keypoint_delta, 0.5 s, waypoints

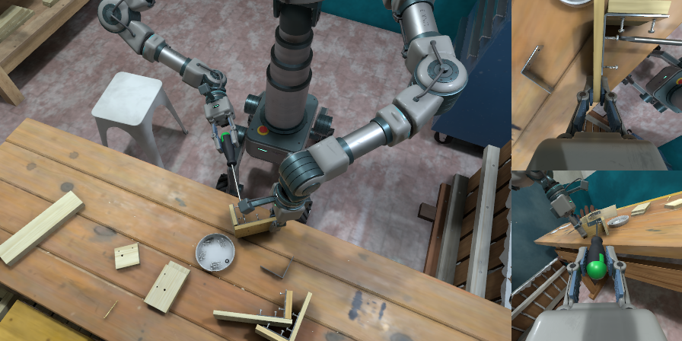R -60 776 545, 23 -1 -97, -92 31 -22, 30. L 59 796 333, -17 98 -4, -24 0 97, 8. Base. Camera 1574, 2 86 51, 100 -2 0

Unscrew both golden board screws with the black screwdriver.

R502499496475529495541468510 L499501503502500495497500510 B500499500
